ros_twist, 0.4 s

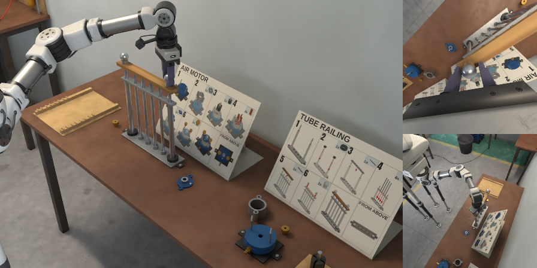R 819 -86 347, 0 0 -100, 39 92 0, 40. Base. Camera -102 -1143 1117, 58 57 -58, 70 -72 0

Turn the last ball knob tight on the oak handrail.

twist: {linear: {x: 0.000, y: 0.000, z: -0.001}, angular: {x: -0.02, y: -0.02, z: 1.99}}
gripper: {position: 0.040}
cmd_vel: {linear: {x: 0.000, y: 0.000}, angular: {z: 0.000}}
